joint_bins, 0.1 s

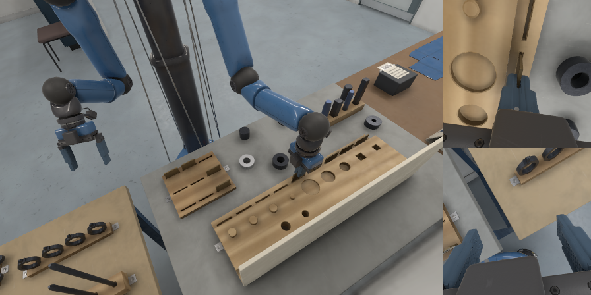R joints 11 -12 142 6 -100 -9, 416 -261 205, 50 0 -87, 0 -100 0, 94. L joints 23 18 86 0 -104 -93, 509 395 69, 0 0 -100, -94 -34 0, 3. Torso joints 781. Base. Camera 886 148 760, -62 0 -79, 15 98 -11

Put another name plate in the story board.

128 128 128 128 128 128 255 128 128 127 128 129 128 1 128 128 128 128
